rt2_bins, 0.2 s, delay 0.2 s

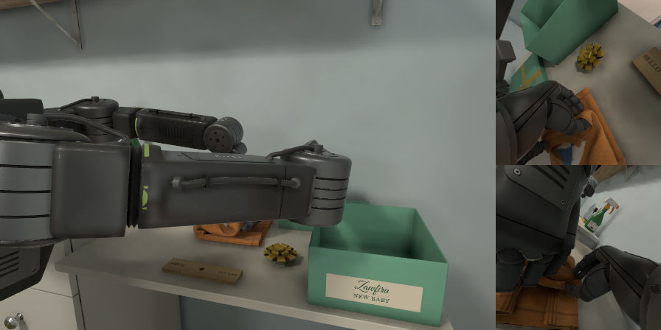R 582 -141 46, -7 32 -94, 7 95 32, 20, tips 13 23 105, 18 56 105, 3 56 106, -10 56 102, -23 57 92. L 483 -167 45, -7 37 -93, -42 83 36, 19, tips 12 -24 105, 17 -55 106, 3 -55 105, -10 -55 103, -23 -56 92. Base. Camera -58 -512 326, 84 50 -22, 50 -86 -2

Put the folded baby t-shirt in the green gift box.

0 129 126 129 128 128 128 157 128 126 128 128 130 128 128 131 128 128 130 128 128 130 128 129 126 129 128 128 128 157 128 130 128 128 126 128 128 126 128 128 125 128 128 125 128 128 128 128
